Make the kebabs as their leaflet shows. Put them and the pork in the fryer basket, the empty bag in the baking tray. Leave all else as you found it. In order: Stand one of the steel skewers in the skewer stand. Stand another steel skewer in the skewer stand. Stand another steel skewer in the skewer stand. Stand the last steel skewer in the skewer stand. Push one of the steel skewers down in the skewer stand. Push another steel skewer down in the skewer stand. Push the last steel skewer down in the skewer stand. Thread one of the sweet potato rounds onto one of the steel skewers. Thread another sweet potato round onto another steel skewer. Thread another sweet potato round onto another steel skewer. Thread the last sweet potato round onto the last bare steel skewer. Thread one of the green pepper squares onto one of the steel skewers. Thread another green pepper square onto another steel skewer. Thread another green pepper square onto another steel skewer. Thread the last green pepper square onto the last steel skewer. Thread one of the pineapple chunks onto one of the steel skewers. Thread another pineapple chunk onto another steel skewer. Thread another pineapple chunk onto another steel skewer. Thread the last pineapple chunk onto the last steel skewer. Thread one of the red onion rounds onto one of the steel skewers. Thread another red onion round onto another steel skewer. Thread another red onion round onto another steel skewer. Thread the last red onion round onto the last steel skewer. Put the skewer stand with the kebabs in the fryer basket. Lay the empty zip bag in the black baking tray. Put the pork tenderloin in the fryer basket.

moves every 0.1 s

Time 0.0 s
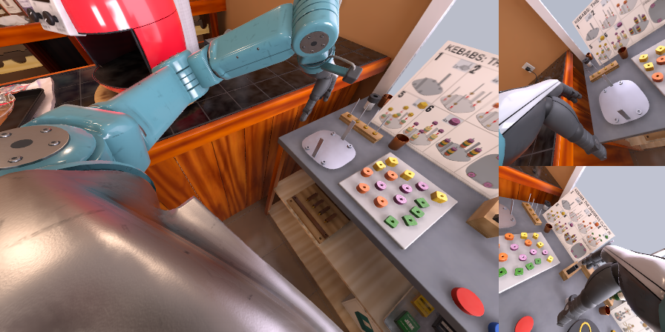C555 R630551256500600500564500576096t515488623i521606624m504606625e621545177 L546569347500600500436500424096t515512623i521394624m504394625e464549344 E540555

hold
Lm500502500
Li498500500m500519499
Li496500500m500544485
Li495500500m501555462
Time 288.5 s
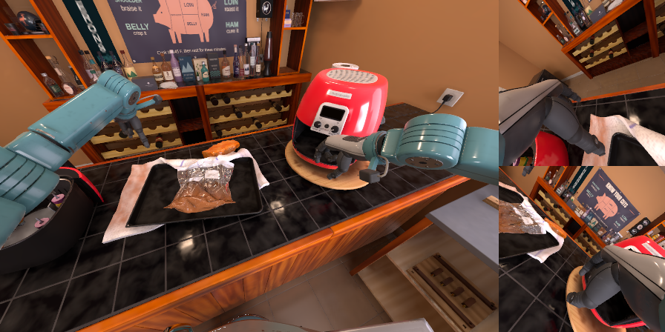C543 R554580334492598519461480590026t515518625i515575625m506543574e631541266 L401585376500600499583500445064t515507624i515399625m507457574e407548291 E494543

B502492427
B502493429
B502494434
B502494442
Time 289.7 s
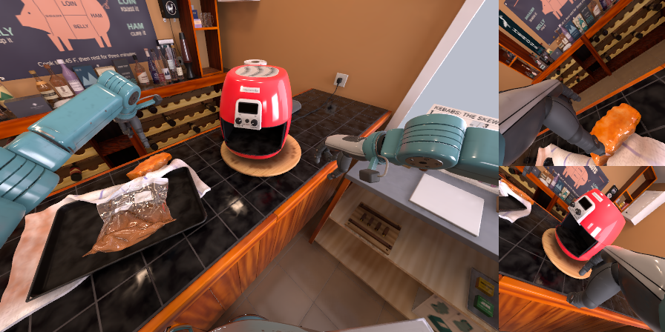C543 R554580334492598519461480590026t515518625i515575625m506543574e631541266 L401585376499600500583500445064t515507624i515399625m507457574e407548291 E494543

hold
E502500
E518500
E547500
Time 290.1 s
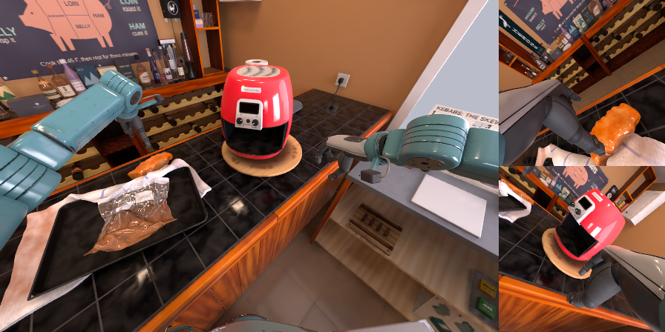C543 R556580333492598519463480591026t515518625i515575625m506543574e632541264 L404585378499600500582500443064t515507624i515399625m507457574e408548293 E495543

E582500
E612500
E631500
E637500
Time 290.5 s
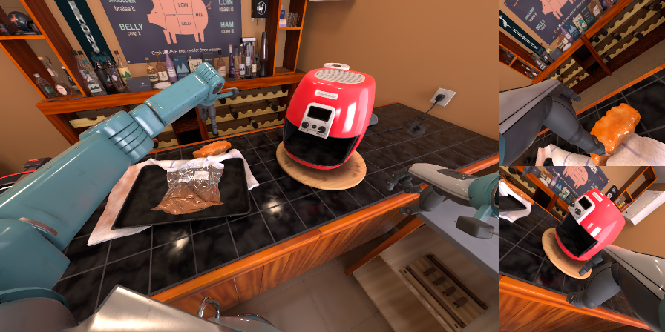C543 R595580302501598520504480598026t515518625i515575625m506543574e635541207 L474585405499600500551500414064t515507624i515399625m507457574e443548326 E520543

E629500
E608500
E576500
hold
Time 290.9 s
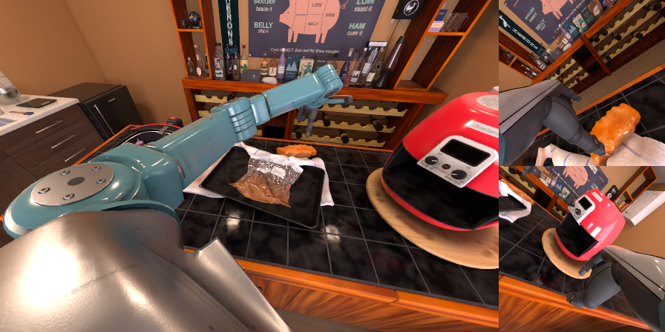C543 R618580248510598517550480584026t515518625i515575625m506543574e608541146 L562585397499600500504500400064t515507624i515399625m507457574e497548342 E549543

hold
hold
hold
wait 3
Lm500500501
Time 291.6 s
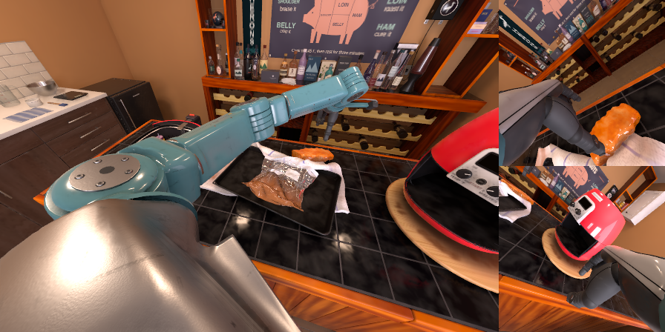C543 R619580241511598517556480581026t515518625i515575625m506543574e602541139 L573585393499600500497500400064t515507624i515399625m507457574e504548342 E552543

Lt500501500i501499500m499499510
Lt500503500i503497500m498491530
Lt500504499i505496499m498464546
Li505497499m498442539
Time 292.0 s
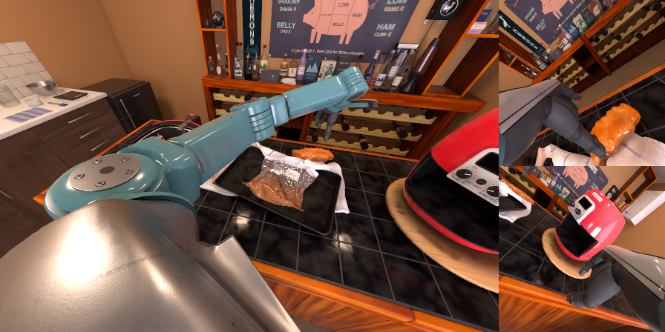C543 R619580241511598517556480581026t515518625i515575625m506543574e602541139 L573585393499600500497500400078t515511623i519397625m504438615e504548342 E552543

Li503497499m499447520
Lm500472503
Lm500488500
hold
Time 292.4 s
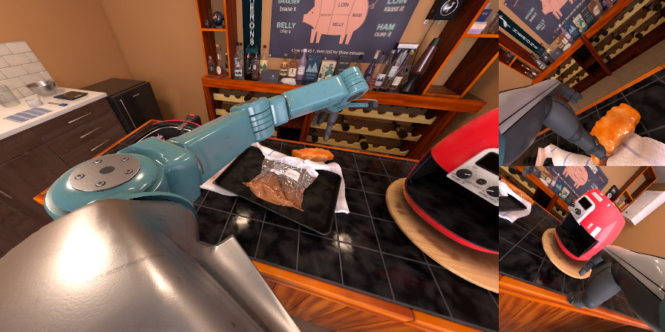C543 R619580241511598517556480581026t515518625i515575625m506543574e602541139 L573585393499600500497500400096t515512623i521397625m504395625e504548342 E552543

hold
hold
L501514500500498500500t500494501i500501500m500503499
L503530500500495500500t500493501i500503500m500505500
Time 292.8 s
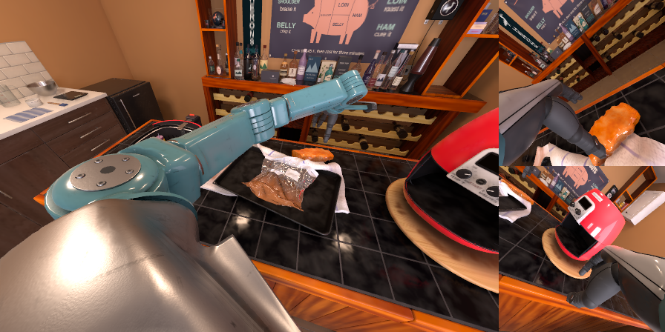C543 R619580241512598517556480581026t515518625i515575625m506543574e603541139 L573589393500600500499500400096t515509624i521400626m504395625e505549342 E552543

L504543500500494500500i500503500
L504548500500494499500i500499499m500505500
L503545500500496499500
L501537500500498500500
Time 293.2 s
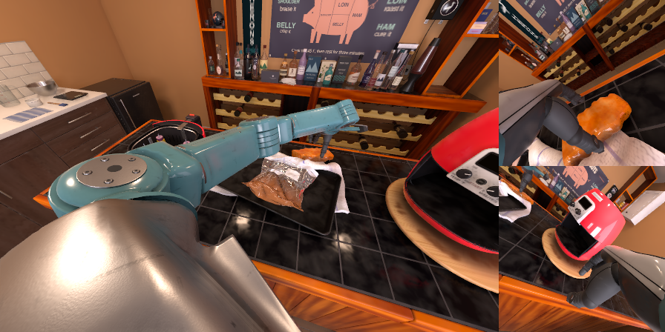C543 R619580241511598517556480581026t515518625i515575625m506543574e602541139 L574607393500600500507500400087t515505624i521405627m504401625e508557338 E552543

L500531500t500498500i500493498
L500526500t500500501i500497498
L500515500t500501500i500498498
L500505500t500501500i501499499
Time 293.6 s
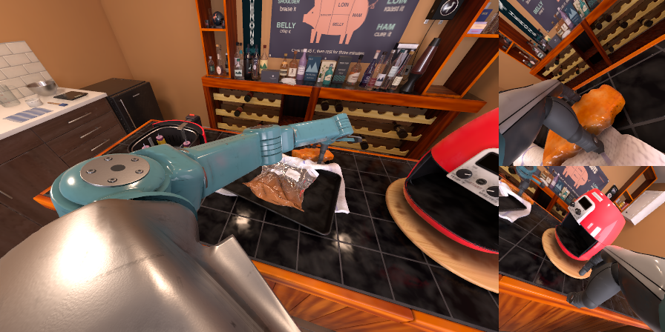C543 R619580241511598517556480581026t515518625i515575625m506543574e602541139 L574616393500600500507500400087t515505625i520405627m504401625e510561335 E552543

Li501497498
Li501495497
Li500494496
Lt500497500i500494497m500504500
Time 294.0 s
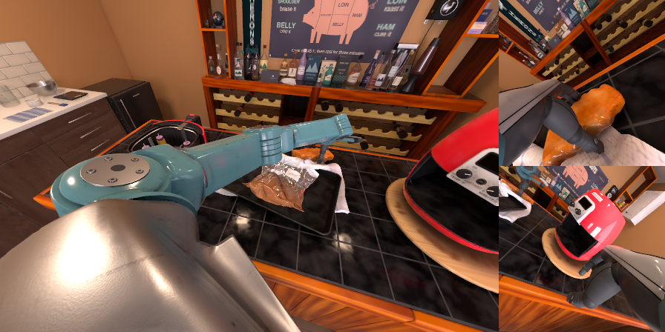C543 R619580241511598517556480581026t515518625i515575625m506543574e602541139 L574616393500600500507500400088t515505624i521401625m504401625e510561335 E552543

Lt500495500i500502499m500505500
Li500509501m500505500
Lt500496500m500505500
Lt500496500i500508501m500505500
